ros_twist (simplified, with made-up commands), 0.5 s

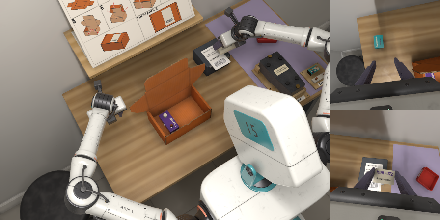R 638 -306 124, 48 -2 -88, -5 -100 0, 73. L 586 258 116, 30 -2 -96, -5 -100 1, 68. Base. Camera -84 313 1341, 43 -18 -89, -51 -86 -7

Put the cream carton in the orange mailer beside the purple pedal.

right_twist: {linear: {x: -0.199, y: 0.095, z: 0.000}, angular: {x: 0.00, y: -0.01, z: 0.06}}
right_gripper: {position: 0.071}
left_twist: {linear: {x: 0.149, y: 0.038, z: -0.066}, angular: {x: 0.00, y: -0.19, z: -0.05}}
left_gripper: {position: 0.068}
cmd_vel: {linear: {x: 0.000, y: 0.000}, angular: {z: 0.000}}
